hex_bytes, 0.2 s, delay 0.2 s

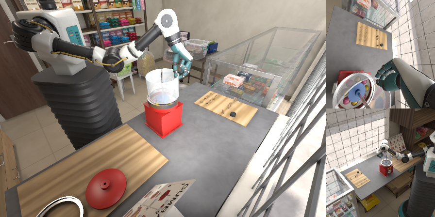R 60 293 628, -26 94 -23, 95 29 13, 0, tips 15 41 124, 24 55 126, 6 55 124, -10 43 56, -22 42 51. Base. Camera 584, -2 61 79, 100 3 0

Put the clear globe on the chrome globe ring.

8037EA821800800800FFF800800800800800800800800800800800800800800800800800800
